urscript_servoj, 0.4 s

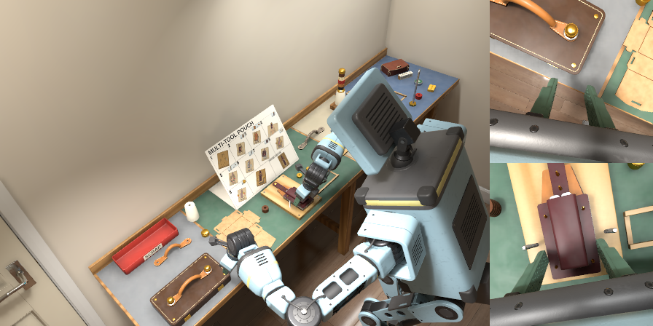R joints 113 14 -98 104 -118 88 104, 491 -16 850, 35 -8 -93, -19 -98 1, 72. L joints 99 76 -67 104 -103 77 28, 531 453 931, 35 1 -94, 0 -100 0, 41. Torso joints 393. Base. Camera -91 1047 2213, 46 -57 -68, -83 -55 -11
servoj([1.9647, 0.2467, -1.7099, 1.8212, -2.0534, 1.5298, 1.8102]) # right
rq_move(89) # right
servoj([1.7192, 1.3203, -1.1677, 1.8219, -1.8041, 1.3492, 0.4973]) # left
rq_move(160) # left
set_torso([0.393])
set_base([0.000, 0.000, 0.0000])

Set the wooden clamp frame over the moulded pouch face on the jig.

servoj([1.9688, 0.2473, -1.7053, 1.8235, -2.0483, 1.5342, 1.8093]) # right
rq_move(66) # right
set_base([0.000, 0.000, -0.0001])
